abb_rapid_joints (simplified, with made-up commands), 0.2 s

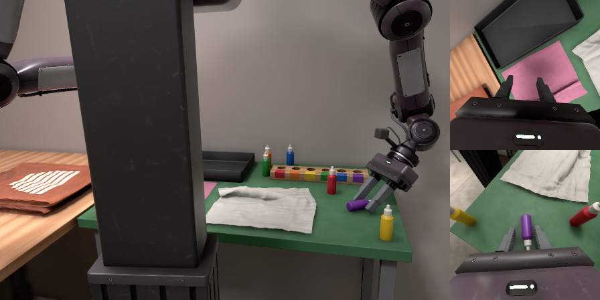R joints 38 42 -95 26 -68 51 133, 283 -387 18, -26 65 -72, 93 37 0, 40. L joints -5 25 -29 110 -29 -74 20, 413 125 145, 34 0 -94, -67 -71 -24, 50. Torso joints 933. Base. Camera -594 -161 416, 95 11 -29, 10 -99 -4
T_ROB_R: MoveAbsJ [38.4,41.9,-94.7,25.9,-68.3,51.1,132.9], v10, fine, tool0;
T_ROB_R: g_MoveTo 40.4;
T_ROB_L: MoveAbsJ [-5.3,25.3,-28.7,110.2,-29.0,-73.9,19.8], v10, fine, tool0;
T_ROB_L: g_MoveTo 49.9;
Set_torso [932.8];
Set_base [0.0,0.0,0.0];

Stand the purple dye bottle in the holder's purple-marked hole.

T_ROB_R: g_MoveTo 14.4;
Set_base [0.0,0.1,0.0];
